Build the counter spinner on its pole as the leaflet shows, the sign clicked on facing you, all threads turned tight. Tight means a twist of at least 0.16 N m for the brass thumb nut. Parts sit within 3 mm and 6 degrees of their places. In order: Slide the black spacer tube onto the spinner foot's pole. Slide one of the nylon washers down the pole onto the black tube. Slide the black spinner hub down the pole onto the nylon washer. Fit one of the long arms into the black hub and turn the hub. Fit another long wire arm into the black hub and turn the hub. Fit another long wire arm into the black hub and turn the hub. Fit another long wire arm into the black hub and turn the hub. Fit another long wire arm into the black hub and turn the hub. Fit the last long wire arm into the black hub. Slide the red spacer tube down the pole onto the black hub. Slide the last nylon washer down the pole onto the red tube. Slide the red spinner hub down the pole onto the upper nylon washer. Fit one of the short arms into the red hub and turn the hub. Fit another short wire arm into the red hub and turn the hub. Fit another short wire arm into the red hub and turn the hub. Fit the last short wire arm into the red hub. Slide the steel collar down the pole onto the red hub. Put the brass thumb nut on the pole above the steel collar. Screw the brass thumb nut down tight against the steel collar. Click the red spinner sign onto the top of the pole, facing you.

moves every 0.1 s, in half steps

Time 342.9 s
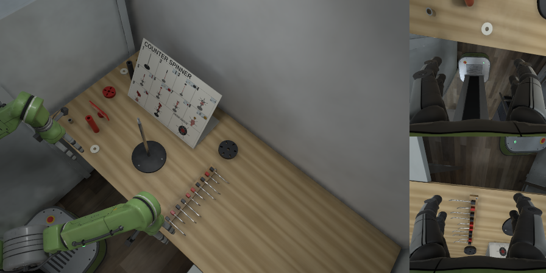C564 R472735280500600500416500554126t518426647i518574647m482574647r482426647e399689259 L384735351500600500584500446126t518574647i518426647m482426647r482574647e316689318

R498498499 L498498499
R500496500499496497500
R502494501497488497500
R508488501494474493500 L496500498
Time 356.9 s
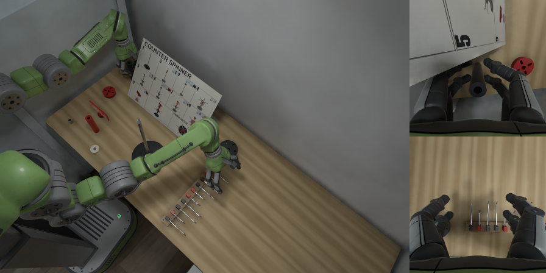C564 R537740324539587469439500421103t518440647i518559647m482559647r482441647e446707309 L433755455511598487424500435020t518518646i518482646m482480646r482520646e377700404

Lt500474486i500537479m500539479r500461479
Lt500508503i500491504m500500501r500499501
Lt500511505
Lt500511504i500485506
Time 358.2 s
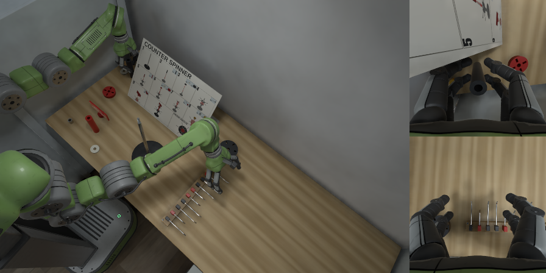C564 R537740324539587469439500421103t518440647i518559647m482559647r482441647e446707309 L433747455511598487424500435021t518518647i518482646m482481647r482520648e377698404

L496462498m500504498r500495498
L496478498m500505498
Lr500495498
Lr500495498
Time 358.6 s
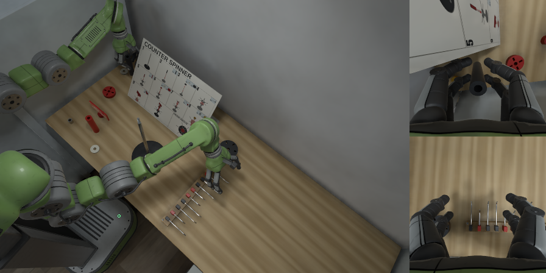C564 R537740324539587469439500421103t518440647i518559647m482559647r482441647e446707309 L433744455511598487424500435021t518518647i518482646m482481647r482519647e377696405

hold
L494496498m500506498
L494488500503500497500r500494498
L490476504507498494500
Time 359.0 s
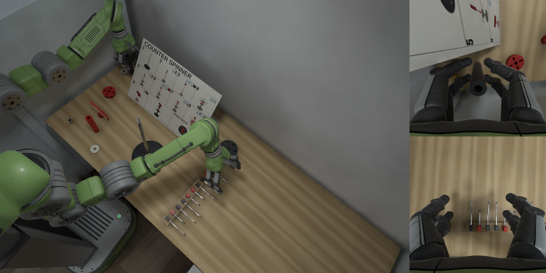C564 R537740324539587469439500421103t518440647i518559647m482559647r482441647e446707309 L433743455512598487424501436021t518518647i518482646m482481647r482519647e377696404

L485456511513494488500m500506498
L479436515518490482500
L475416518525490476500
L474404517528492473500m500507498
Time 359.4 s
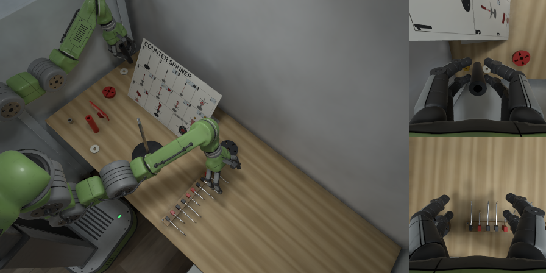C564 R537740324539587469439500421103t518440647i518559647m482559647r482441647e446707309 L429728460527596505430523433021t518518647i518482646m482481647r482519647e372703402

L478398511532498470500r500493498
L486400503536504469500
L495404491541512474500
L502412479544520477500m500507498
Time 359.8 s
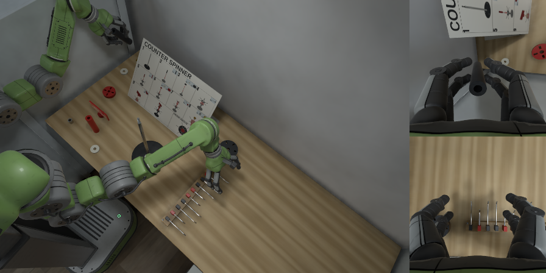C564 R537740324539587469439500421103t518440647i518559647m482559647r482441647e446707309 L428706460547583528435555447021t518518647i518482646m482481647r482519647e367709399

L512420466547528485500
L519430458549532492500
L524444452551536501500m500508498r500492498
L528454447550540510500
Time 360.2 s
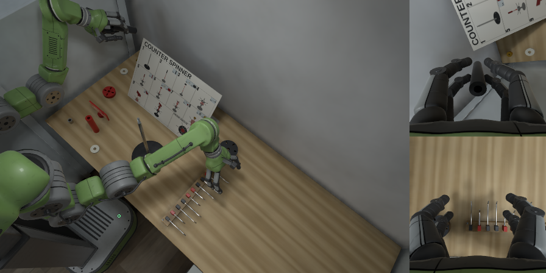C564 R537740324539587469439500421103t518440647i518559647m482559647r482441647e446707309 L432694453558570542430569482021t518518647i518482646m482481647r482519647e367713393

L529464445550540516500
L530470443548540520500
L529476445547540523500r500492497
L529478445545542527500
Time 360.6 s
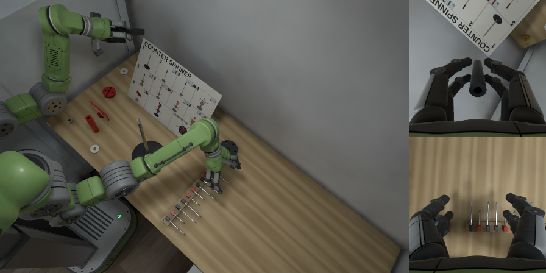C564 R537740324539587469439500421103t518440647i518559647m482559647r482441647e446707309 L439687441562562547422557528021t518518647i518482646m482482647r482519647e372714385

L528484447544542531500r500491497
L527484449544540531500
L527486450543542533500m500508497
L524488452540542534500
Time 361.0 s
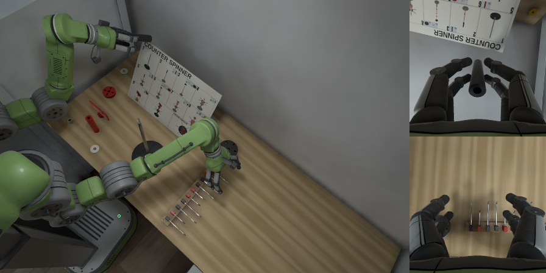C564 R537740324539587469439500421103t518440647i518559647m482559647r482441647e446707309 L447684429563562548429519568021t518518647i518482646m482481647r482519647e376712379

L523488453539542536500
L523488455538542535500
L523488455537544537500m500509497r500491497
L520490456537544537500
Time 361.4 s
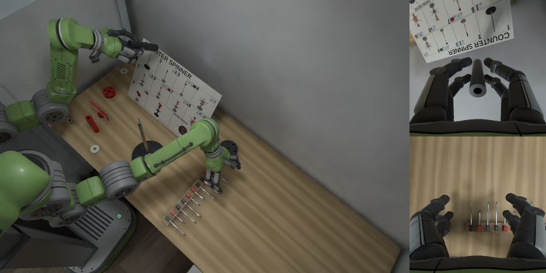C564 R537740324539587469439500421103t518440647i518559647m482559647r482441647e446707309 L452682420560565546455481587021t518518647i518482646m482481647r482519647e379708373

L518490460535546536500
L518490462533546535500
L511492474522532524500
L502496490r500490497
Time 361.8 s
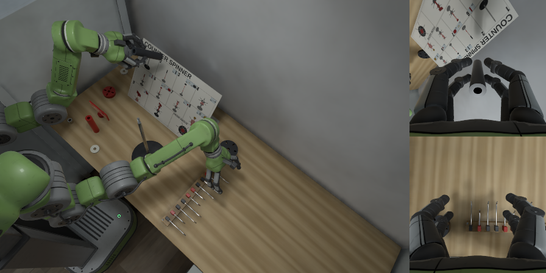C564 R537740324539587469439500421103t518440647i518559647m482559647r482441647e446707309 L456680413558569543485457589021t518518647i518482646m482481647r482519647e381702369

L496498498502502501500
L496498500
hold
hold
hold
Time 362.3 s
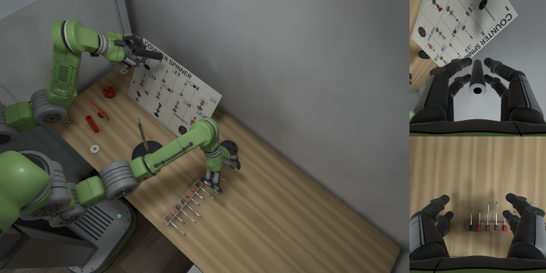C564 R537740324539587469439500421103t518440647i518559647m482559647r482441647e446707309 L456680413558569543485457589021t518518647i518482646m482481647r482518647e381702369

L504494484514520514500m500510497
L512490470527540530500
L516488466531548536500
L516488466529550535500
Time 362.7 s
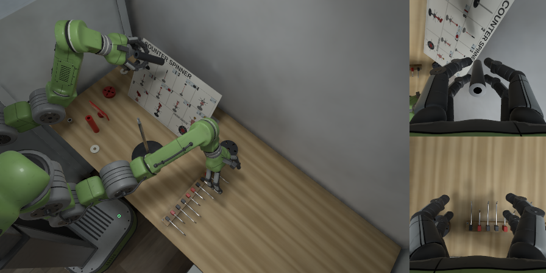C564 R537740324539587469439500421103t518440647i518559647m482559647r482441647e446707309 L458679409555573541514444582021t518518647i518482646m482481647r482518647e383697366

L513488469529552534500
L512488470528552533500r500490497
L509488473525552534500
L509486473523554533500
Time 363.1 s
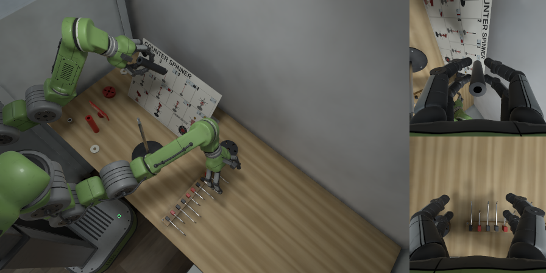C564 R537740324539587469439500421103t518440647i518559647m482559647r482441647e446707309 L462677402550579536556439556021t518518647i518482646m482481647r482518647e384688364

L509486473524556531500
L510486476522556531500
L507486477520556530500
L506484479518558529500m500511496
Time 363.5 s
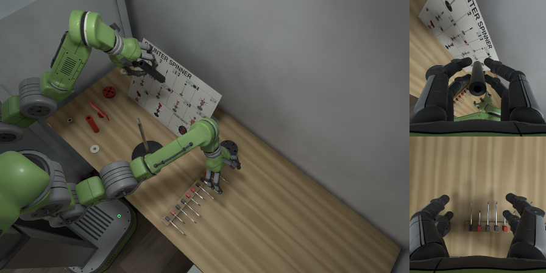C564 R537740324539587469439500421103t518440647i518559647m482559647r482441647e446707309 L464675397544585529585450517021t518518647i518482646m482481647r482518647e385677362

L506484481519560527500
L505484483517560526500
L502484484515560526500
L502482484514560525500r500489497
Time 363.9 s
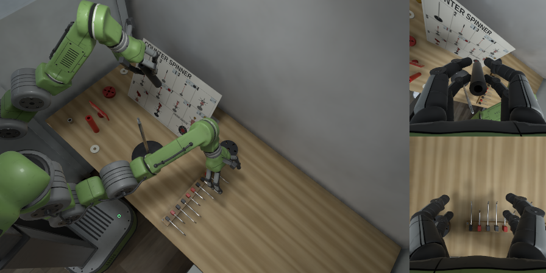C564 R537740324539587469439500421103t518440647i518559647m482559647r482441647e446707309 L466672394538590523592467477021t518518647i518482646m482482647r482519647e385665362

Re502502501 L502482486512562524500e519458508
L502482486510564523500r500489496
Re504502502 L500482489509564521500e521464511
L497480490507564520500
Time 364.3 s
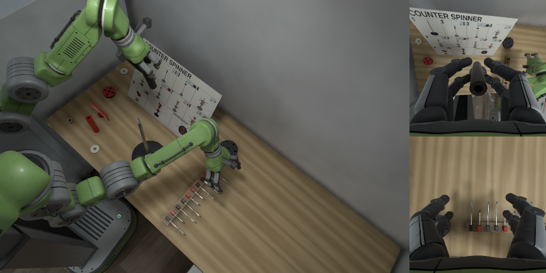C564 R537740324539587469439500421103t518440647i518559647m482559647r482441647e446707309 L467669390530594515576486436021t518518647i518482646m482482646r482518647e389655363

L499480491506564517500
L497480490504564517500
L497482492501558513500
L499484493500550511500
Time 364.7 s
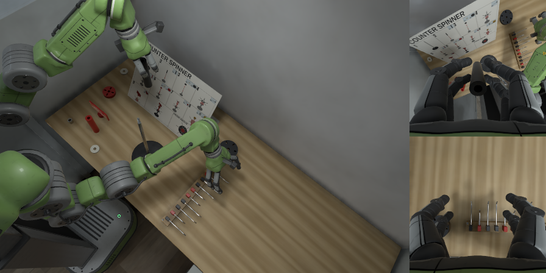C564 R537740324539587469439500421103t518440647i518559647m482559647r482441647e446707309 L467665388521598505535497406021t518518647i518482646m482482646r482518647e391645365

L500490496500536506500
L501492498501522503500
Lr500489496
hold
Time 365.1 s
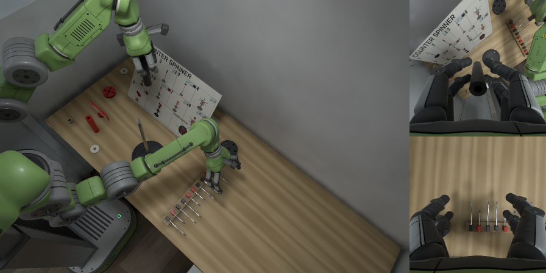C564 R537740324539587469439500421103t518440647i518559647m482559647r482441647e446707309 L468664388518598502518499402021t518518647i518482646m482482646r482518647e393641366

hold
L494498498500500500500
hold
Lm500511497
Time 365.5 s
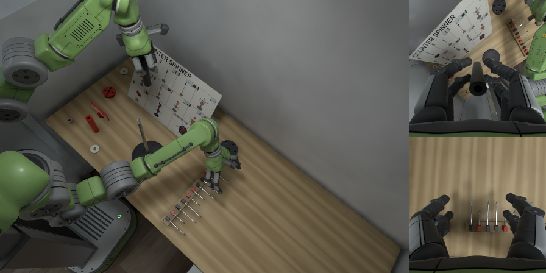C564 R537740324539587469439500421103t518440647i518559647m482559647r482441647e446707309 L468664388518598502518499402021t518518647i518482646m482482647r482518647e393641366

L496500498 B499500500
B498499500
Lm500512496 B496499500
B495499500
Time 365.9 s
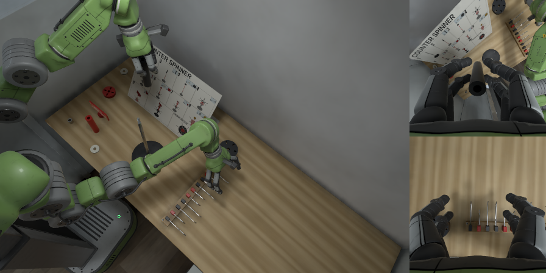C564 R537740324539587469439500421103t518440647i518559647m482559647r482441647e446707308 L468664387518598502518499402021t518518647i518482646m482481647r482518647e393641365

B493498500
B492498500
B492498500
B492498500
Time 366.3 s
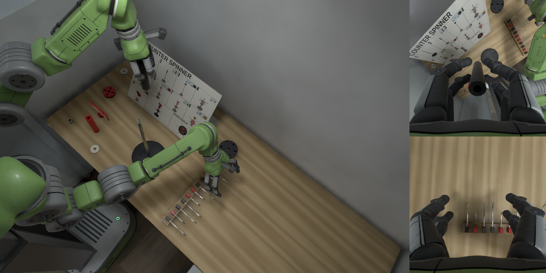C564 R536740320539587469439500421103t518440647i518559647m482559647r482441647e445707305 L466664384518598502518499402021t518518647i518482646m482481647r482518647e392641362

B491497500
B490497500
B489498500
B489498500
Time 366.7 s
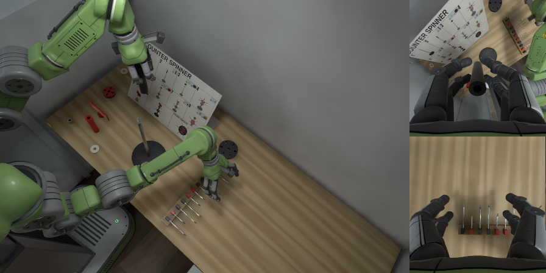C564 R535740317539587469439500421103t518440647i518559647m482559647r482441647e443707301 L465664380518598502518499402021t518518647i518482646m482481647r482518647e390641358

Lm500513495 B490497500
B490497500
B490498500
B491498500
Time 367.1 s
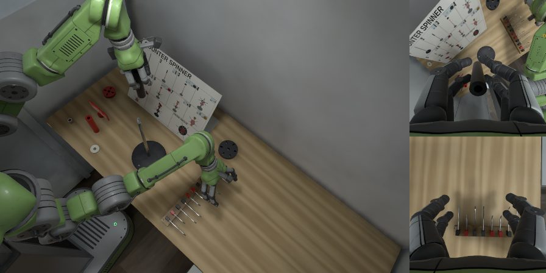C564 R533740312539587469439500421103t518440647i518559647m482559647r482441647e442707297 L464664376518598502518499402021t518518647i518482646m482482647r482518647e389641353

B492498500
B492498500
B493498500
B495498500
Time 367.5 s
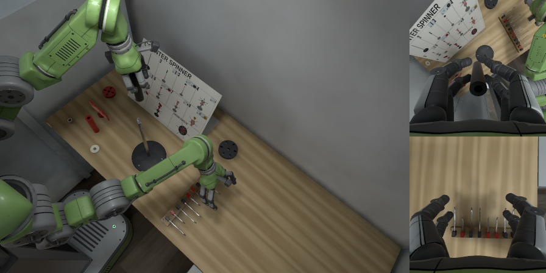C564 R532740309539587469439500421103t518440647i518559647m482559647r482441647e441707294 L463664373518598502518499402021t518518647i518482646m482482646r482519647e388641350

B496499500
Lr500488496 B497500500
hold
Lm500512496
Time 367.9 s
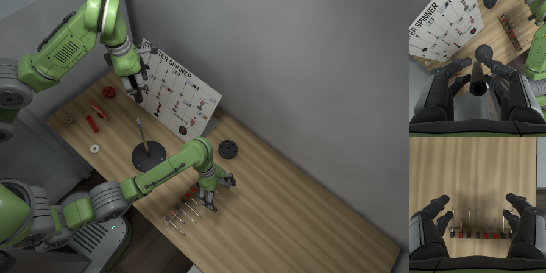C564 R531740307539587469439500421103t518440647i518559647m482559647r482441647e441707293 L462664371518598502518499402021t518518647i518482646m482482646r482518647e387641349

Lr500488496 B499499500
Lr500488495 B497499500
B496499500
B495499500
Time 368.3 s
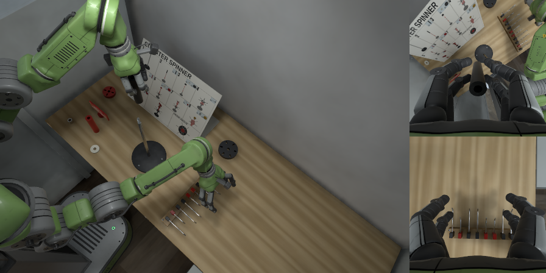C564 R531740307539587469439500421103t518440647i518559647m482559647r482441647e440707292 L462664370518598502518499402021t518518647i518482646m482482647r482518646e387641348

B493498500
B492498500
B492498500
Lr500487496 B491498500
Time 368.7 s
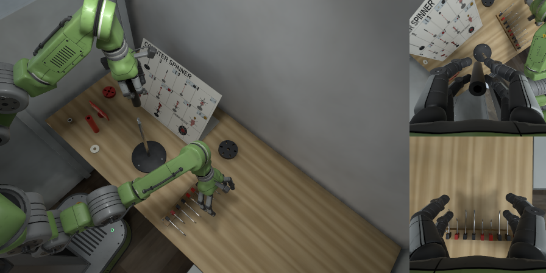C564 R530740303539587469439500421103t518440647i518559647m482559647r482441647e439707289 L461664367518598502518499402021t518518647i518482646m482482647r482518646e386641345

B490497500
B490497500
B490497500
B490498500
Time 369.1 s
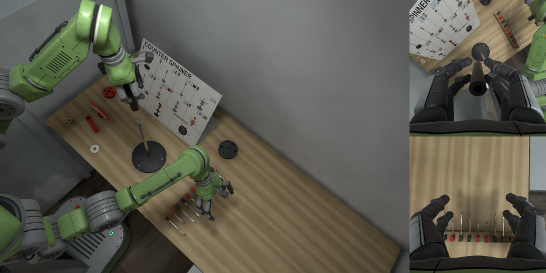C564 R529740299539587469439500421103t518440647i518559647m482559647r482441647e438707284 L460664363518598502518499402021t518518647i518482646m482482647r482518646e385641341

B490498500
B490498500
B490497500
B491498500
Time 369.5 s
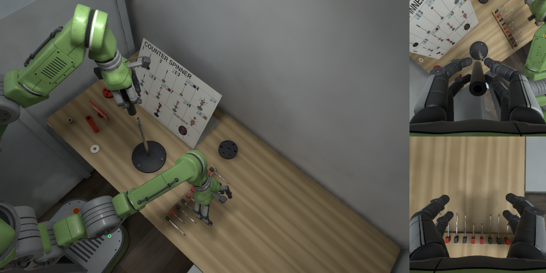C564 R527740295539587469439500421103t518440647i518559647m482559647r482441647e436707280 L458664359518598502518499402021t518518647i518482646m482482647r482518646e383641337

B493498500
B494498500
B495498500
B496499500
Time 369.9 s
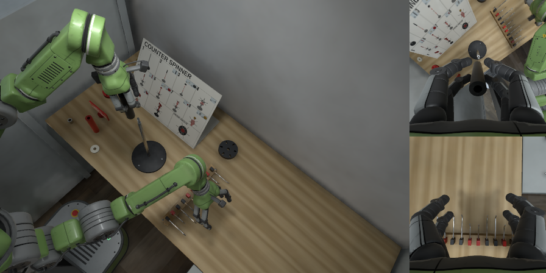C564 R527740292539587469439500421103t518440647i518559647m482559647r482441647e436707278 L457664356518598502518499402021t518518647i518482646m482482647r482518646e382641334

B497500500
hold
hold
hold
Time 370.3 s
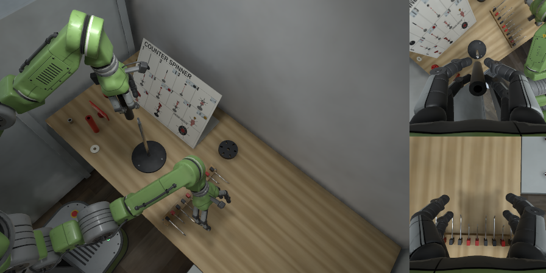C564 R526740292539587469439500421103t518440647i518559647m482559647r482441647e435707277 L457664355518598502518499402021t518518647i518482646m482482647r482518646e382641333

hold
hold
Lr500486496
hold
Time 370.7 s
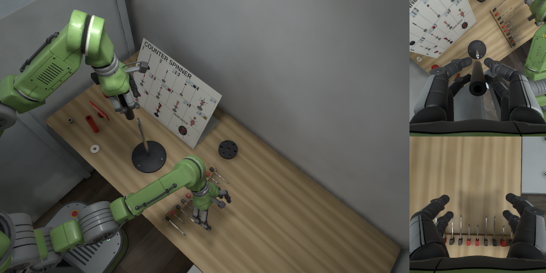C564 R526740292539587469439500421103t518440647i518559647m482559647r482441647e435707277 L457664355518598502518499402021t518518647i518482646m482482647r482518647e382641333

hold
Lm500512496
hold
hold
L504500500
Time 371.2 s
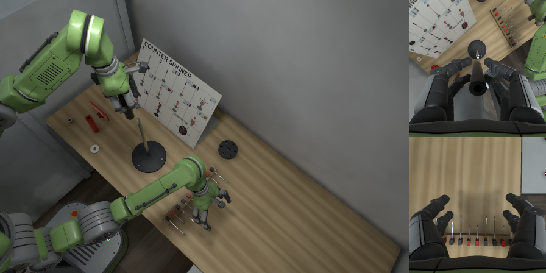C564 R526740292539587469439500421103t518440647i518559647m482559647r482441647e435707277 L457664355518598502518499402021t518518647i518482646m482482647r482518647e382641333

L513500501499500502500
L520502499
L523504501499500502500r500487495
L517508500
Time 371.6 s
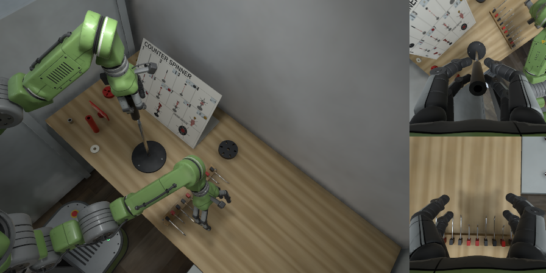C564 R526740292539587469439500421103t518440647i518559647m482559647r482441647e435707277 L462665356515599501518498402021t518518647i518482646m482482647r482518647e387640334

L506510500e509504504
L498514499e502512501
L494518500
L494524500
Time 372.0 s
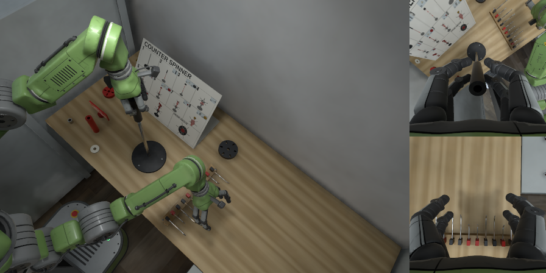C564 R526740292539587469439500421103t518440647i518559647m482559647r482441647e435708277 L463669356516599501518498402021t518518647i518482646m482482647r482518647e387642334

L496532498
L496534498
L496530498
L494522500
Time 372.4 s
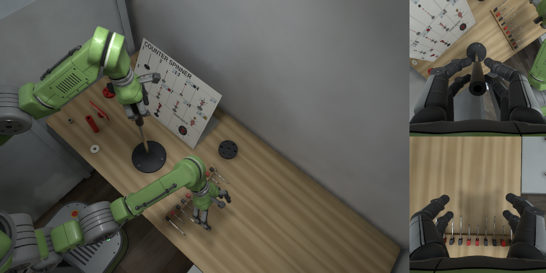C564 R526740292539587469439500421103t518440647i518559647m482559647r482441647e435708277 L463676356516599501518498402021t518518647i518482646m482482647r482517646e387649334

L494514500
L494510498
L496506498m500511496r500489496
Lr500490496
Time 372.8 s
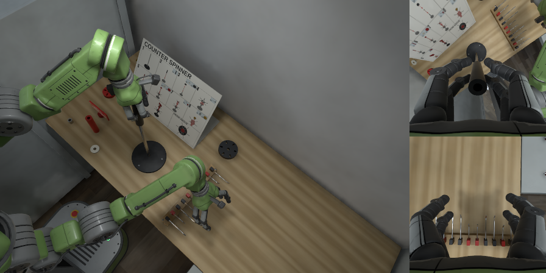C564 R526740292539587469439500421103t518440647i518559647m482559647r482441647e435708277 L463676356516599501518498402021t518518647i518482646m482483646r482516646e387651334

hold
Lr500491497
Lm500510497
Lr500491497
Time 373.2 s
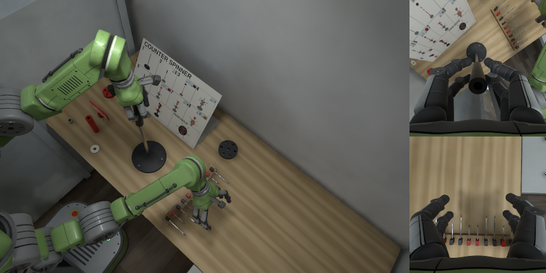C564 R526740292539587469439500421103t518440647i518559647m482559647r482441647e435708277 L463677356516599501518498402021t518518647i518482646m482483646r482516646e387651334

L494496500r500492497
Lm500509497
Lr500492498
Lr500493498
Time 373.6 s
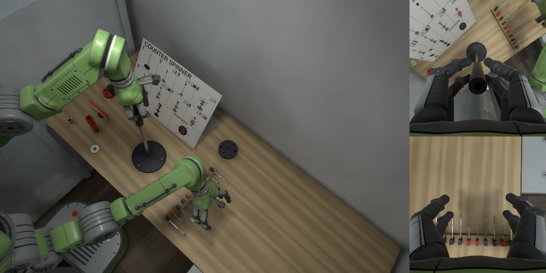C564 R526740292539587469439500421103t518440647i518559647m482559647r482441647e435708277 L463677356516599501518498402021t518518647i518482646m482483646r482517646e387651334

L494498498
Lm500508497
L494496498r500493498
L494494498
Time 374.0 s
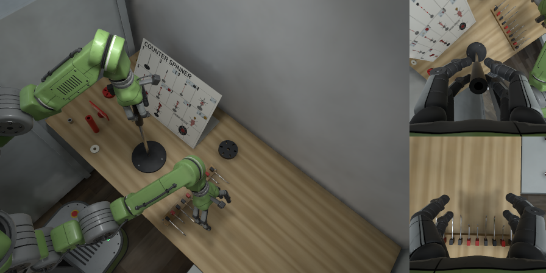C564 R526740292539587469439500421103t518440647i518559647m482559647r482441647e435708277 L463677356516599501518498402021t518518647i518482646m482483646r482517646e387651334

L494492500501500498500
L492490499502500496500m500507498r500493498
L490490498500500494500r500494498
L491494496501500492500m500506498
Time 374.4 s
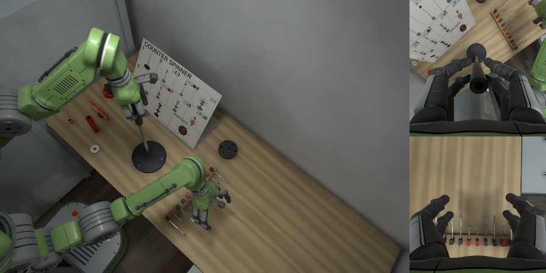C564 R526740292539587469439500421103t518440647i518559647m482559647r482441647e435708277 L462675356519598502518498402021t518518647i518482646m482483646r482517646e386651334

L491498496501500492500
Lm500506498
L494502500
L494506500
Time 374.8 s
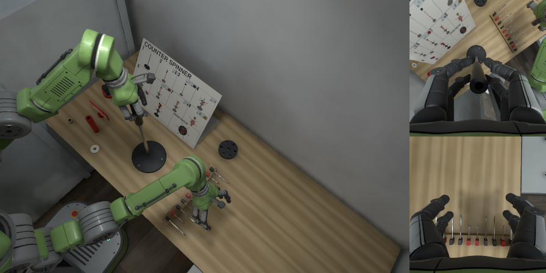C564 R526740292539587469439500421103t518440647i518559647m482559647r482441647e435708277 L462675356522598502517498402021t518518647i518482646m482483646r482517646e385654334

L494510498m500505498r500495498
L496510498501500498500
L496506498
Lm500505499
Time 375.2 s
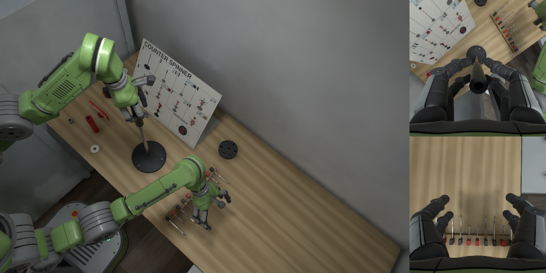C564 R526740292539587469439500421103t518440647i518559647m482559647r482441647e435708277 L462678356522597502517498402021t518518647i518482646m482483646r482517646e385657334

Lm500504499
hold
Lr500496499
L496504500
L496510500500498500500m500504499
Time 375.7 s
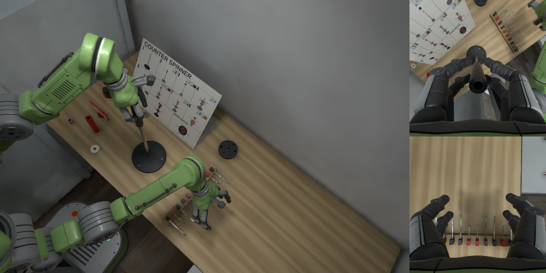C564 R526740292539587469439500421103t518440647i518559647m482559647r482441647e435708277 L462678356523597502517498402021t518518647i518482646m482483646r482517646e385657334

L494520500500496500500r500496499
L494532498500494500500
Re504498502 L496540498500494500500e496530498
L496544500500492500500r500497499
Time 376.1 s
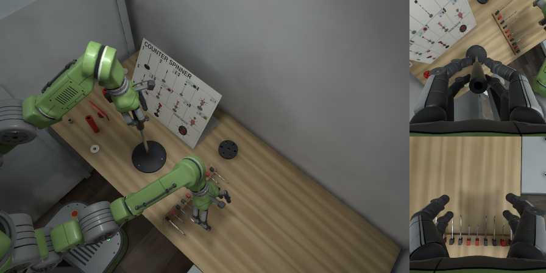C564 R526740292539587469439500421103t518440647i518559647m482559647r482441647e435707277 L462684356522597503521498402021t518518647i518482646m482483647r482517646e384663333

Re502498501 L496546500500492500500m500503499e494530498
L496546500500492500500
L496542500501492498500
L494542500502492496500
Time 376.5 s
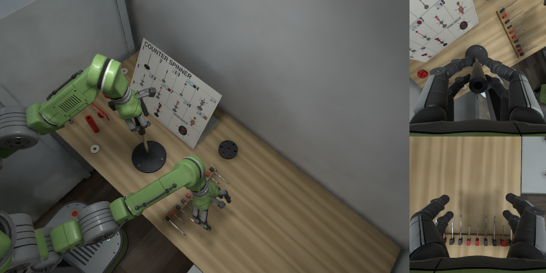C564 R526740292539587469439500421103t518440647i518559647m482559647r482441647e435707277 L461694356522597505527498404021t518518647i518482646m482483647r482517646e383671333

L494536498505492489500
L493528497508492480500
L490520498513492473500
L488516497514492467500m500503499r500498499
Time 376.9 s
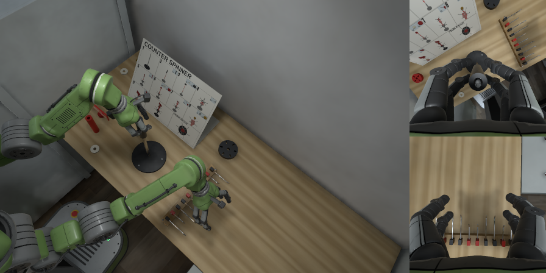C564 R526740292539587469439500421103t518440647i518559647m482559647r482441647e435707277 L461701356535593512532500405021t518518647i518482646m482483647r482517646e378686330

L489514495514492465500e449576477
L489514495514492465500m500502499
L491514496514492465500
L491516496513492464500r500498500
